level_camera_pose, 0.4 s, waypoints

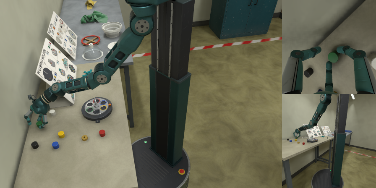R -626 987 927, -41 89 -20, 80 45 39, 51, tips 0 -34 152, 29 17 152, -29 17 152. Base. Camera 1018, -3 65 76, 100 4 0
R343747482459589480580545539051t500500500i500500500m500500500 B500500500

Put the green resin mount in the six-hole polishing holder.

R344747482459589480580545539038t500506500i494497500m508495500
